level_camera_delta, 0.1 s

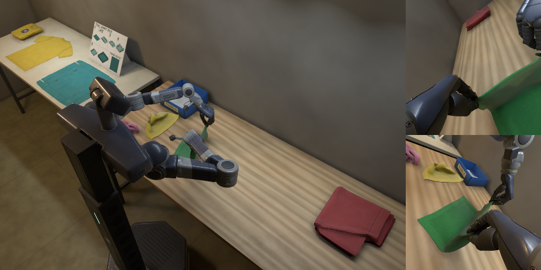R -134 1375 1313, -4 100 2, 13 -1 99, 0, tips 17 46 123, 25 59 128, 6 43 123, -13 47 122, -28 49 110. L -59 1375 1511, -5 100 2, -93 -5 36, 0, tips 14 -41 125, 20 -52 126, 4 -53 125, -12 -47 122, -28 -49 109. Base. Camera 2305, -4 69 72, 100 6 0

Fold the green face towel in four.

R498500501500500499500t503526485i494474489m499497498r500501500l500501500 L497500502500500499501t505467483i499519491m501510495r500500500l501499500 B500500500
